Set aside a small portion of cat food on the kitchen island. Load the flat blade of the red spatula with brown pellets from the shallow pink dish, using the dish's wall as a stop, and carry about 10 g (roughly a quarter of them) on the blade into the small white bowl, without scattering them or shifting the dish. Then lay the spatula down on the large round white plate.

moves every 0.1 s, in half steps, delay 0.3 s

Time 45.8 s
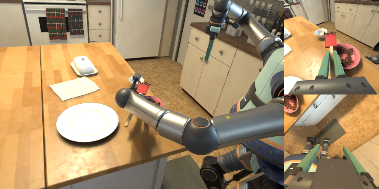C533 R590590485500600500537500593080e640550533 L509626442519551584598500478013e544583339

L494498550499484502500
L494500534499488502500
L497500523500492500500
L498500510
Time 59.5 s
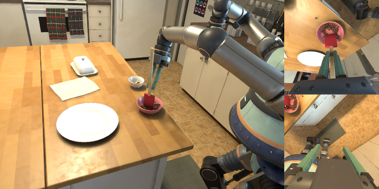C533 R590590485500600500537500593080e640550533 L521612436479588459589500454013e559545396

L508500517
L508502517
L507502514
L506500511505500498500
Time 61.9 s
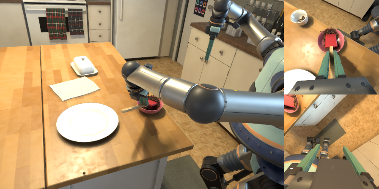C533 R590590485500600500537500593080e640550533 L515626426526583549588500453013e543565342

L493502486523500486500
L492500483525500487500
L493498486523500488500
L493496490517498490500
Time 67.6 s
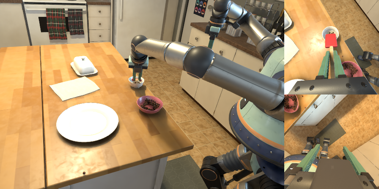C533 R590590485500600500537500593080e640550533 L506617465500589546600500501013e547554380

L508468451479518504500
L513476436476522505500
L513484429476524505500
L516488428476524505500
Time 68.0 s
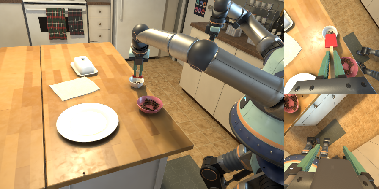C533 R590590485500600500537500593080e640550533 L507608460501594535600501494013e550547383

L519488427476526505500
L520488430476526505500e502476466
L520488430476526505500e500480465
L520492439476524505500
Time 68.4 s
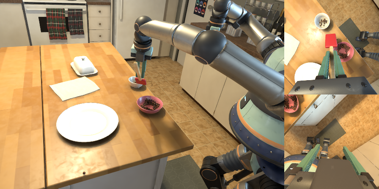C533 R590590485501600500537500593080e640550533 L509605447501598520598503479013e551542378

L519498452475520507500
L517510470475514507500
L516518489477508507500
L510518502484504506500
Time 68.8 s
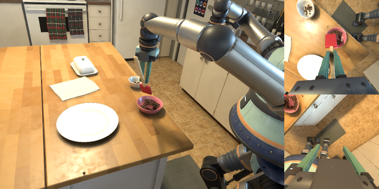C533 R590590485500600500537500593080e640550533 L514603433499600502592502460013e551537371

L506512507490502507500
L503506503
hold
hold
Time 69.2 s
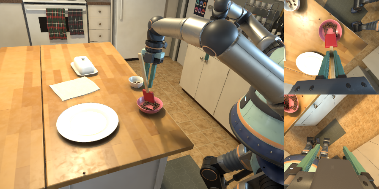C533 R590590485500600500537500593080e640550533 L517606429493599486589500454013e553535376

L504506511492500503500
L509514519486500507500e506516542
L512520523483500508500e504524545
L512522518483500510500e503528543
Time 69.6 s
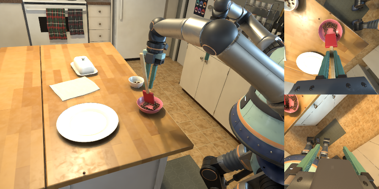C533 R590590485500600500537500593080e640550533 L517606429492599485588500453013e554535376

L509518515480500511500
L508512517478500510500
L507508514480500511500
L506506511483500510500
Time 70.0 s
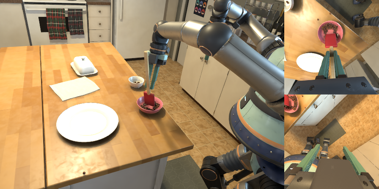C533 R590590485500600500537500593080e640550533 L519610433486595474589500454013e555540385

L504502506490500507500
hold
hold
hold
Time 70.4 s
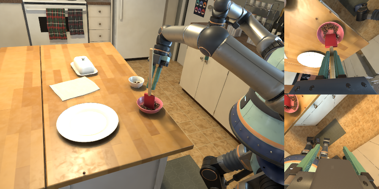C533 R590590485500600500537500593080e640550533 L521612436479589460589500454013e559544396

hold
hold
hold
hold
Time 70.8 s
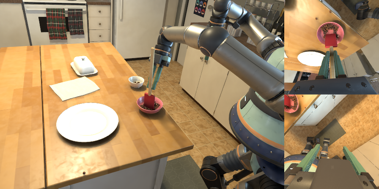C533 R590590485500600500537500593080e640550533 L521612437478588459589500454013e559544397

hold
hold
hold
hold
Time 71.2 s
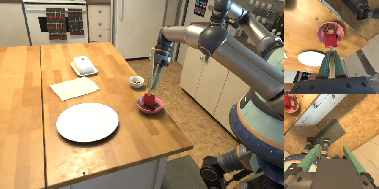C533 R590590485500600500537500593080e640550533 L521612437478588459589500454013e559544397

hold
hold
hold
hold
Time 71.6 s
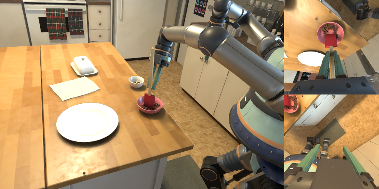C533 R590590485500600500537500593080e640550533 L521612437478588459589500454013e559544397

hold
hold
hold
hold
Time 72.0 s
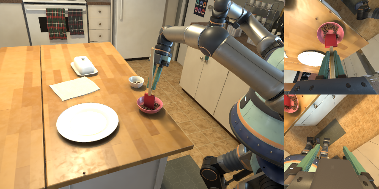C533 R590590485500600500537500593080e640550533 L521612437478588459589500454013e559544397

hold
hold
hold
hold
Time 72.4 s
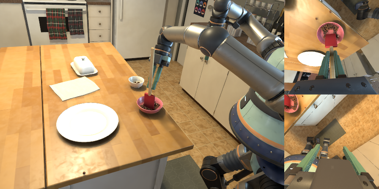C533 R590590485500600500537500593080e640550533 L521612437478588459589500454013e559544397

hold
hold
hold
hold
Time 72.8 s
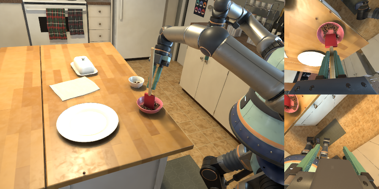C533 R590590485500600500537500593080e640550533 L521612437478588459589500454013e559544397

hold
hold
hold
hold
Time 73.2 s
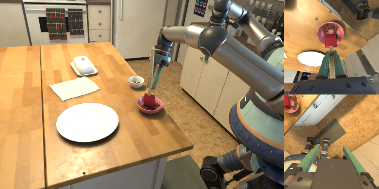C533 R590590485500600500537500593080e640550533 L521612437478588459589500454013e559544397

hold
hold
hold
hold
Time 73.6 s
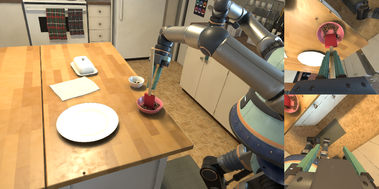C533 R590590485500600500537500593080e640550533 L521612437478588459589500454013e559544397

hold
hold
hold
hold
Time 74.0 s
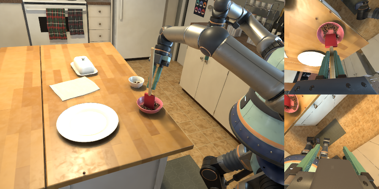C533 R590590485500600500537500593080e640550533 L521612437478588459589500454013e559544397

hold
hold
hold
hold
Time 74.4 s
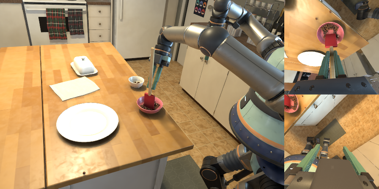C533 R590590485500600500537500593080e640550533 L521612437478588459589500454013e559544397

hold
hold
hold
hold
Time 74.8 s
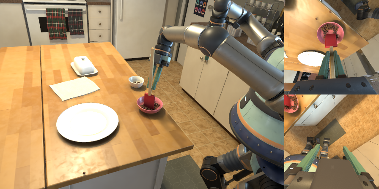C533 R590590485500600500537500593080e640550533 L521612437478588459589500454013e559544397

hold
hold
hold
hold
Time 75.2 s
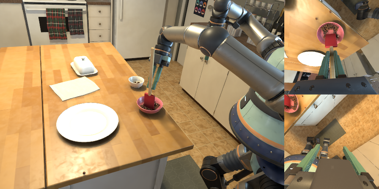C533 R590590485500600500537500593080e640550533 L521612437478588459589500454013e559544397

hold
hold
hold
hold
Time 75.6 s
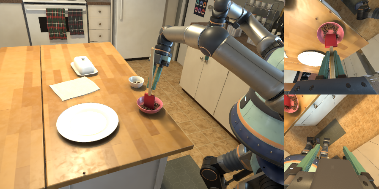C533 R590590485500600500537500593080e640550533 L521612437478588459589500454013e559544397

hold
hold
hold
hold
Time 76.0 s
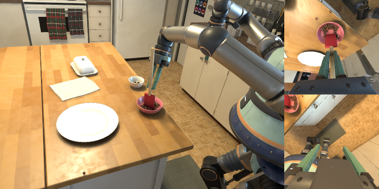C533 R590590485500600500537500593080e640550533 L521612437478588459589500454013e559544397

hold
hold
hold
hold
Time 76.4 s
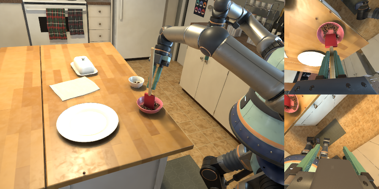C533 R590590485500600500537500593080e640550533 L521612437478588459589500454013e559544397

hold
hold
hold
hold
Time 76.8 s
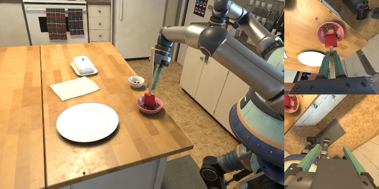C533 R590590485500600500537500593080e640550533 L521612437478588459589500454013e559544397

hold
hold
hold
hold
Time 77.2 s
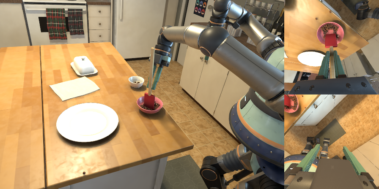C533 R590590485500600500537500593080e640550533 L521612437478588459589500454013e559544397

hold
L502500505
L505502509
L507502514
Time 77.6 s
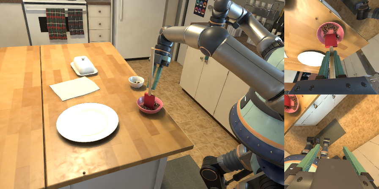C533 R590590485500600500537500593080e640550533 L521612437478588459589500454013e559544397

L508500517
L510500517e503514514
L508502517501500498500e499518508
L505502509506500496500e490510493
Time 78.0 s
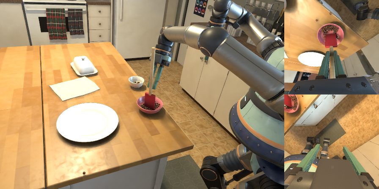C533 R590590485500600500537500593080e640550533 L522612439478588459589500454013e560545398

L500502500514500493500e480496471
L492502488523500488500
L489504480531500483500
L487508475535500480500
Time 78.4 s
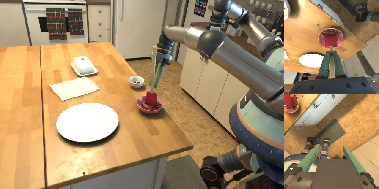C533 R590591485500600500537500593080e640550533 L523613442479589460589500454013e560548399

L487510475535500480500
L487514475534498482500
L487516475534498482500
L489518475534500482500
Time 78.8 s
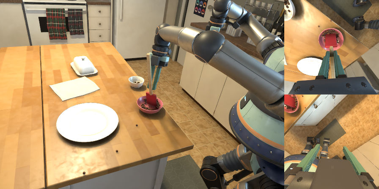C533 R590590485500600500537500593080e640550533 L521614438490597479588500453013e552545384

L488518477534500482500
L489520480534500482500
L491520481534500482500
L493524482534500482500
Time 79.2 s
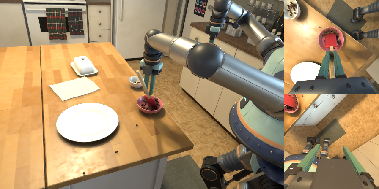C533 R590590485500600500537500593080e640550533 L518617432504600508589500454013e544550360

L492524483534500482500
L492524488534500482500
L492526488534500482500
L495526491533500484500
